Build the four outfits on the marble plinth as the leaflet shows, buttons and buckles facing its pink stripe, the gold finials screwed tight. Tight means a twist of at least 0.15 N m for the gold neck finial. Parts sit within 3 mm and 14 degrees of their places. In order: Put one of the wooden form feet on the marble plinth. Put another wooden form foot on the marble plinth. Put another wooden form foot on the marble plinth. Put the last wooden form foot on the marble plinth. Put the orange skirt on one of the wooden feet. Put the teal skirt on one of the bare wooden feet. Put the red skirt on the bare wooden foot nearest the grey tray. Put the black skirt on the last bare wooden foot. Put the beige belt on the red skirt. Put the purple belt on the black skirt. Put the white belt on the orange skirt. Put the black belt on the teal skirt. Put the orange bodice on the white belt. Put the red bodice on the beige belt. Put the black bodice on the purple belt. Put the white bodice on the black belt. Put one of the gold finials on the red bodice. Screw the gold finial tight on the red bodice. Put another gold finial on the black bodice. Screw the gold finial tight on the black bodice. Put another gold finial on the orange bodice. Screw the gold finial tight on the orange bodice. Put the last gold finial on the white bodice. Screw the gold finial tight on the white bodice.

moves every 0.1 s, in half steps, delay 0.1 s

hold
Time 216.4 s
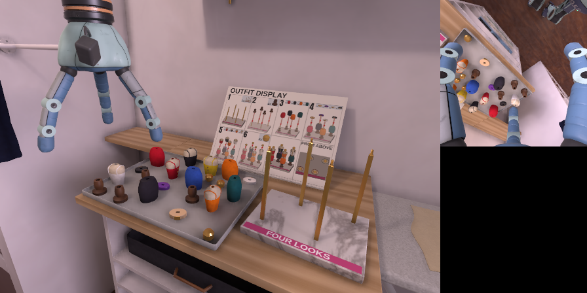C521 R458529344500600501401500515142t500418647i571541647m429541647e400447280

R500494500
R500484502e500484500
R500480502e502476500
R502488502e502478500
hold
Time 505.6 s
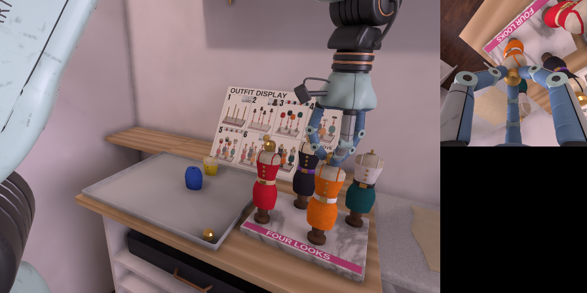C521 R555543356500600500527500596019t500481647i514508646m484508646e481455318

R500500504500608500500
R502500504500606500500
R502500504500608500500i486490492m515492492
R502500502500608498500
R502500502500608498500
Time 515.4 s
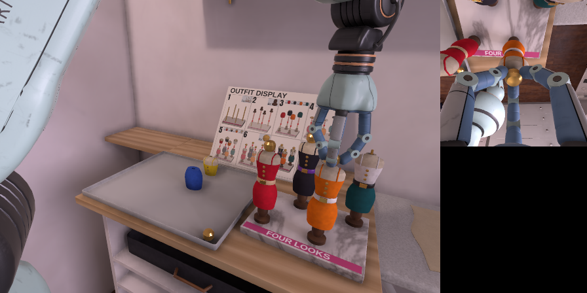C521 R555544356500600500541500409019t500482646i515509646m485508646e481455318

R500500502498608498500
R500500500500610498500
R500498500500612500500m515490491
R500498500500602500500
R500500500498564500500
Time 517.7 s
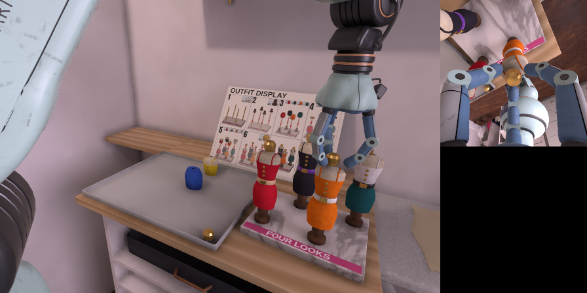C521 R556543356500600500507500400036t500474646i522513646m478512646e481455318

R500500500502390500500
R500500500502392500500
R500500500500390502500
R502500502500390502500
R502500502502390500500
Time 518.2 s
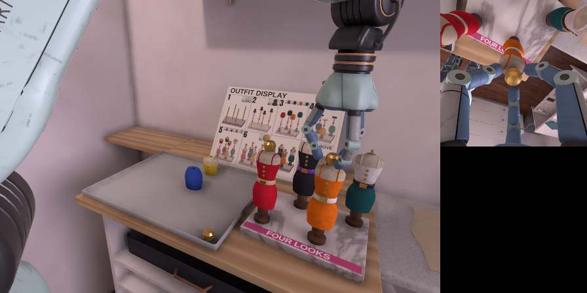C521 R556543356500600500589500455036t500474646i522513646m478513646e481455318

R500500502502390500500
R500500500500392502500
R500500502500390502500
R500500502500390500500
R498500500500390500500
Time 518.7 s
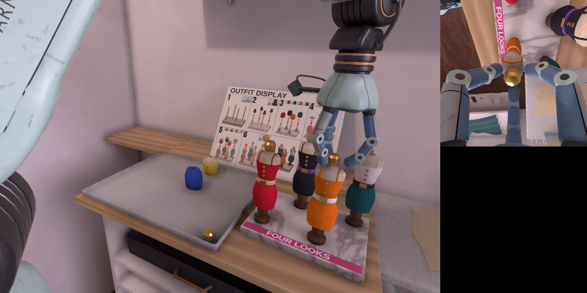C521 R556543356500600500584500554036t500474646i522513646m478513646e481455319

R498500500500390500500
R500500500500388502500
R500500500500390502500
R500500500502390500500
R498500500502390500500
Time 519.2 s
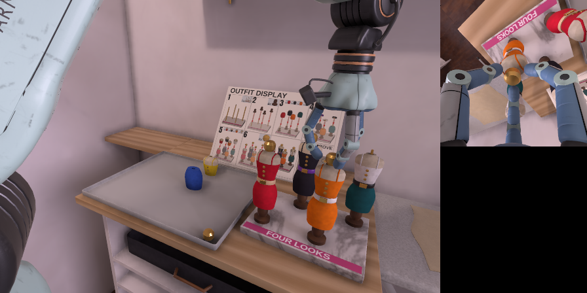C521 R556543356500600500495500600036t500474646i522513646m478513646e481455319

R498500500500392500500
R498500500500390500500
R500500500500390502500t500501500i498499500m502499500
R500500498500390502500t500506498i493496497m507495497
R500500498500390500500t500502499i498498499m502498499
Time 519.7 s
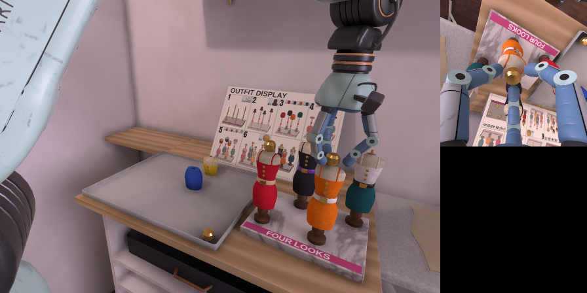C521 R555543356500600500411500546034t500475646i521513646m479513646e481455319

R498500498502392500500t500506498i493496497m507495497
R498500500500416500500t500500501i500500501m500500501
R500500500500460500500t500504499i495497498m505497498
Rt500497502i505502503m495503503
Ri505503502m496503502
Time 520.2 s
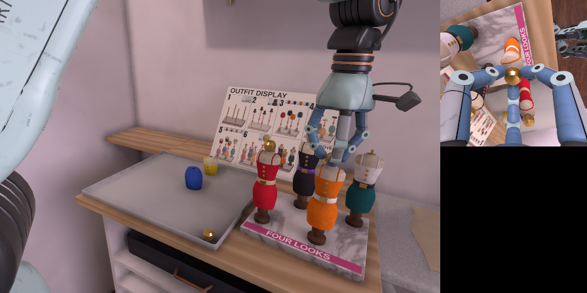C521 R555543356500600500402500478023t500479645i517510645m484509644e481455318

R500500500500500500500t500501500i500500501m501500500
Rt500508497i490495496m510495496
Rt500505500i496498500m503498500
Rt500498501i500500501m499501502
Rt500502499i497498499m503498499
Rt500508496i490494495m510494495
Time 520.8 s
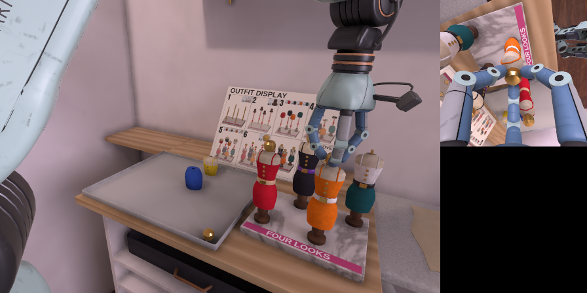C521 R555543356500600500402500478024t500479647i517510646m483510646e481455318

hold
Rt500507497m508495496
hold
Ri491494495
Rt500507497m508495495
Rm509495495
Rt500508497i490494495
R500500500500524500500
R500500502500570500500t500508496i490493494m509494495
R500500502500600500500t500509496i489493494m509494495
R500500500498608500500i488493493m510493494
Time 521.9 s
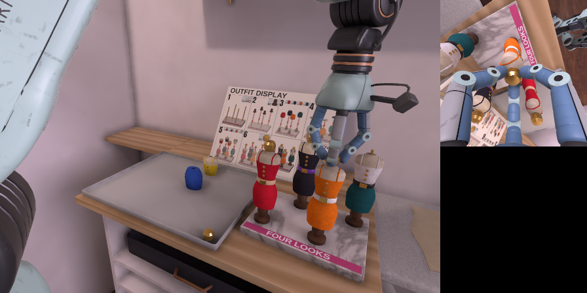C521 R555544356500600500400500503020t500481646i516509645m486509645e481455318

R502498500498608500500t500510496i487493493m511493494
R502500502500608498500
R500500500500610498500
R500498500500610500500t500510495
R500500500500612500500
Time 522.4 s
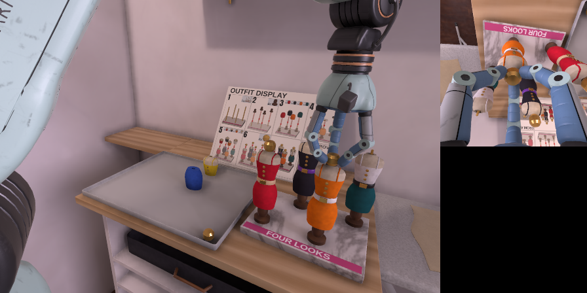C521 R555544356500600500450500587020t500481646i515509645m486509645e481455318

R500500500498612500500
R500498500498608500500
R500498500500610500500
R500498500500610498500
R500500500500610498500
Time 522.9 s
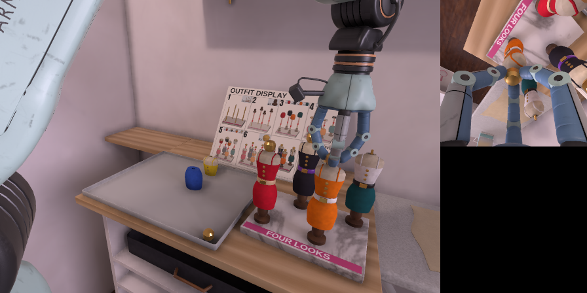C521 R556544356500600500550500586020t500481645i515509645m486509645e481455319

R500500500500610500500
R500498500500610500500m511492493
R500498502500610500500
R498500502500610500500
R500500500498608498500
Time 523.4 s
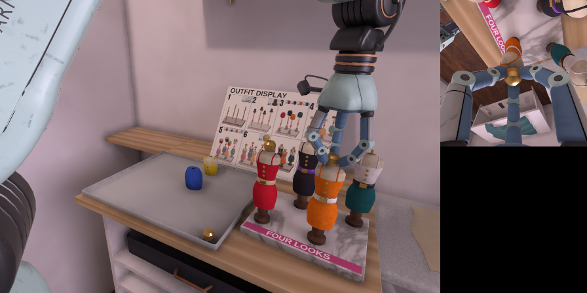C521 R556544356500600500600500499020t500481645i515509645m485508645e481455318

R500498502498608498500
R498498502500610500500
R500500500500612500500
R500498502500610498500
R498498502498610498500
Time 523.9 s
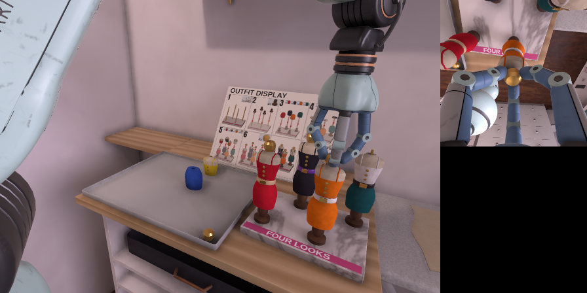C521 R556544356499600500550500414020t500481645i514509645m485508645e481455318

R500498502500610500500
R500498502500608500500
R500498502498610498500
R500498502498610498500
R500498502500586500500
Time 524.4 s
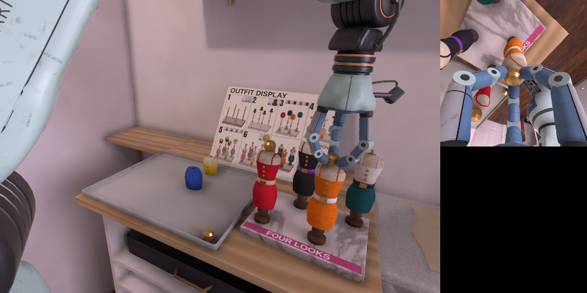C521 R555544356500600500451500413020t500481645i515509645m485509645e481455318

R500498500500542500500
hold
hold
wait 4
R502496500
hold
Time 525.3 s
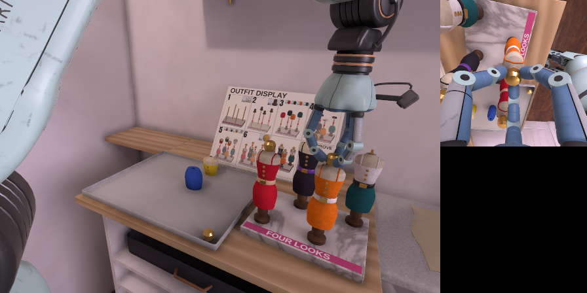C521 R555544356500600500422500438020t500481645i515509645m485509645e481455318

hold
Rt500505498i494496497m506496497
Rt500501500i499500500m501500500
Rt500498500i502501500m498501500
R500498500t500498500
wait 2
R500500500500476500500t500499500i502501500m499501500
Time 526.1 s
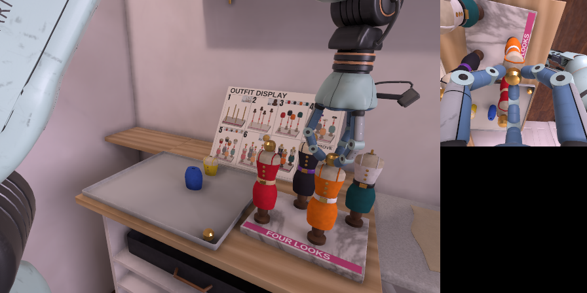C521 R555543356500600500422500438025t500479645i517511645m483510645e481455318

R502500498500434500500
R502500498502404500500
R502500500502394502500t500498501i503501501m497501501
R502500500500394502500t500498501m497501501
R502502500500394500500t500497501i503501501m496502501
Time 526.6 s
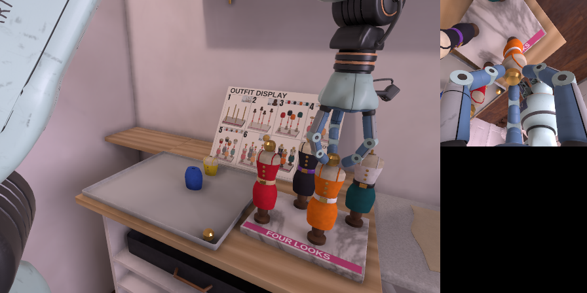C521 R556543356500600500483500401029t500477646i520512646m481511646e481455318

R502500500502392500500
R500498502502392500500t500498500
R500500502500394500500
R502500502500394500500
R502500500500392502500
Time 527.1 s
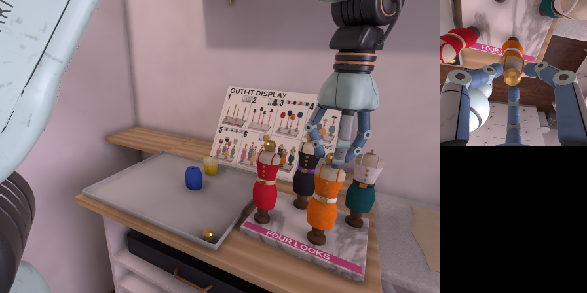C521 R556543356500600500575500433035t500474646i522513646m478513646e481455318

R500500500500394502500
R500500500502394500500
R500500502502394500500
R500500502500396502500
R500500502500394502500
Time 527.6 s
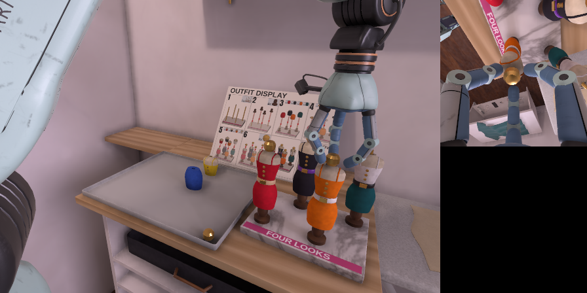C521 R556543356500600500596500528035t500474646i522513646m478513646e481455318

R500500502500394500500
R500500500500392500500
R498500500500394500500
R498500500500394502500
R498500500500392502500
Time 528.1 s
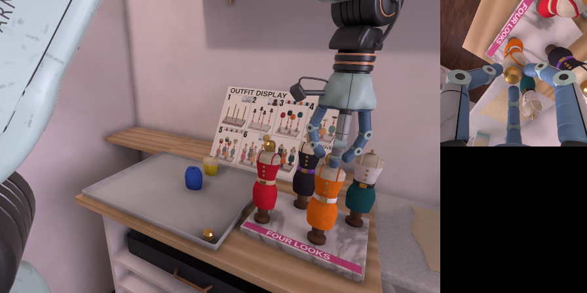C521 R556543356500600500528500596035t500474646i522513646m478513646e481455319

R500500500502394500500
R500500500502394500500
R498500500500394500500
R498500500500394500500t500502499i497498499m503498499
R500500500500394500500t500507498i491495497m509495497
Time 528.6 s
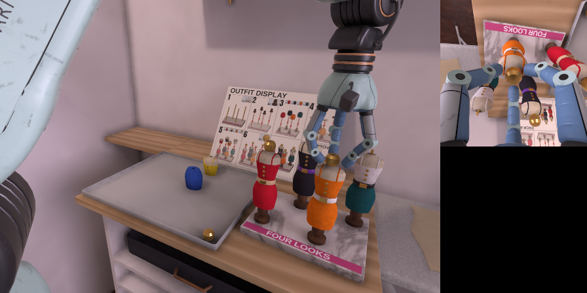C521 R556543356500600500433500575035t500474646i522512646m478513646e481455319

R500500498500394502500t500503500i496498499m504498499
R500500498500394502500t500507498i491495496m509495496
R500500498502416500500t500497502i504502502m496502502
R500500500500460500500i505502502m495503502
Ri507502502m494504503
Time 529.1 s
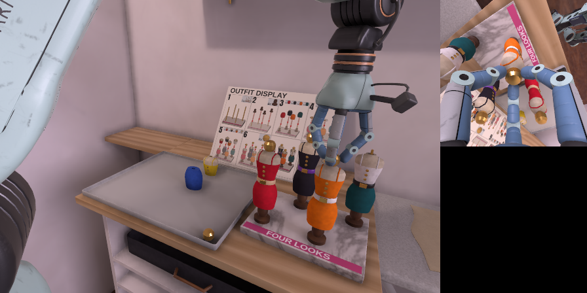C521 R555543356500600500400500497025t500479646i517511646m483510645e481455318

R500500500500500500500i503501500m497502501
R500500500t500506500i496497500m504498500
Ri495497500
Rt500506500
Rt500501500i495497500m504497500
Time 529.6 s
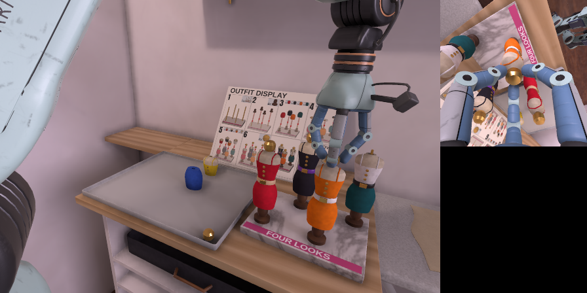C521 R555543356500600500400500496024t500481647i518510647m483510646e481455318

Ri499500499m504498500
Rt500503499i498499499m501500500
Rt500511495i489494494m510495494
Rt500517492i481489489m517490489
Rt500517492i480488489m518489489
Ri481489489
Rm517490490
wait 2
R500498500500540500500
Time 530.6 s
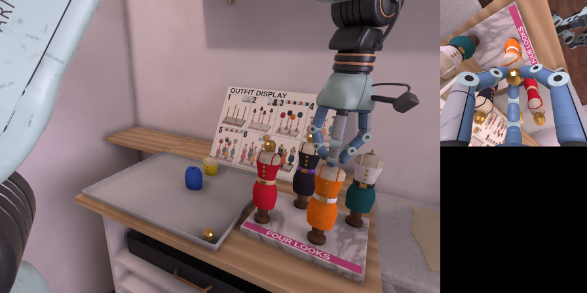C521 R556543356500600500400500496019t500483646i516509646m485508646e481455319

R500498500500582500500
R500498502500596498500t500516492i480488489m519489489
R500498502500598498500t500518490i478487486m521488486
R500498502500596500500t500520489i475486484m523486485
R500498502500598500500t500522488i473486482m523486484
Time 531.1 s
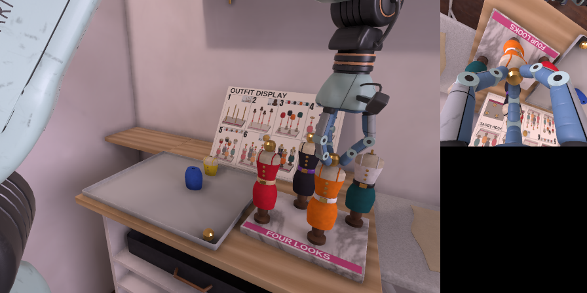C521 R556543356500600500419500559019t500483646i517508646m486509646e481455318

R500498502498598500500
R500498502500598500500
R500498504500598500500
R502498504500598498500
R502498504500596498500
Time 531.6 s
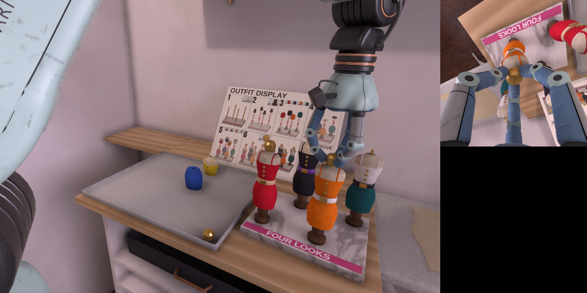C521 R556543356500600500498500600018t500483646i517508646m486509645e481455319

R502498504500598500500i472488483m522485484
R502498504500598500500
R502498504500598498500
R504498504500598498500
R504498504500592498500
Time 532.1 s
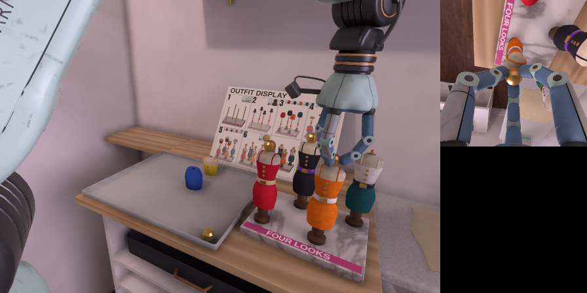C521 R556544356500600500579500562018t500483647i516508646m486508646e481455319

R504498504500572498500
R504498504500548500500
R504498502500536500500
R506498502500532498500
R504498502500524498500
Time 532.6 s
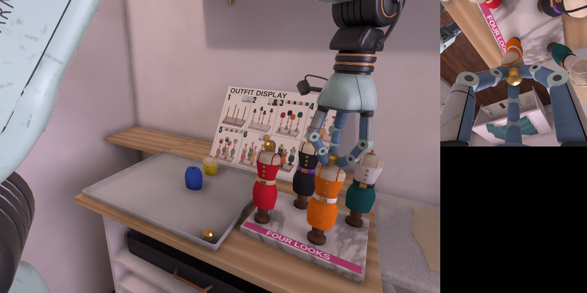C521 R556544356499600500600501506018t500483647i516507646m486508646e481455319

R504498504500516498500
R506498504500512500500
R506498502500512500500i473490484
R506498502500512498500
R506498502500512498500
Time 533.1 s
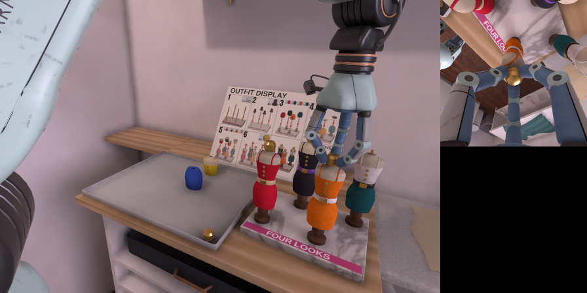C521 R556544356499600500599501489018t500483647i516507646m486508646e481456319

R506498502500512498500
R506498502500512500500
R506498502500512500500m522484484
R506498502500510498500
R506498502500510498500
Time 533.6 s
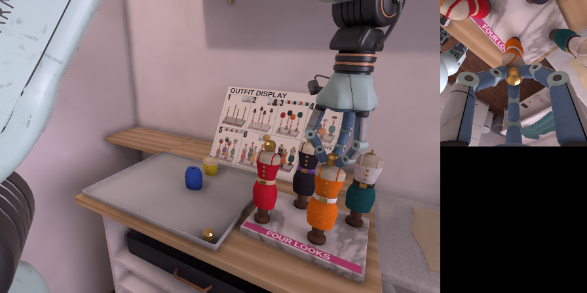C521 R555544356499600500598501478018t500483647i516507646m486508646e481456319

R506498502500512498500
R506498502500512500500
R506498502500512500500i472491484
R502500500500498500500
hold
